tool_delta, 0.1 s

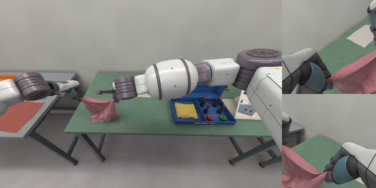R -150 464 438, -26 96 7, -12 -10 99, 0, tips 22 52 154, 33 66 156, 6 62 154. L -366 463 442, 1 99 11, -10 11 -99, 0, tips 20 -49 154, 26 -66 155, 6 -61 154. Base. Head 0 44. Camera 645, 0 69 72, 100 0 0

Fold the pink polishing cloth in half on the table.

R495513512498501500501t502528489i496480492m500493496 L498487512501500500500t504472489i503521491m501506497 B500500500
